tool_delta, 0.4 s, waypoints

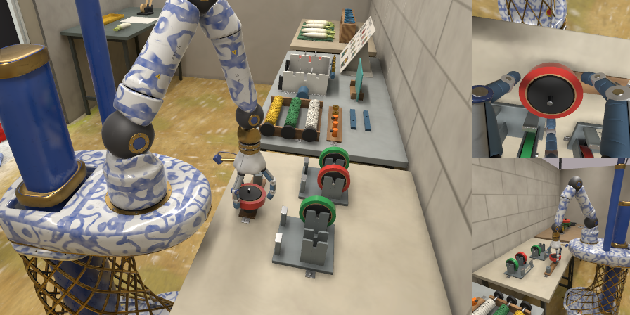R 44 656 821, 3 100 -5, 60 2 80, 105, tips 0 -62 146, 52 31 146, -51 29 146. Base. Camera 1505, 0 54 84, 100 -1 0

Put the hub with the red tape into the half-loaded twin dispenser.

R513506486521465500502t500502501i501500500m498501500
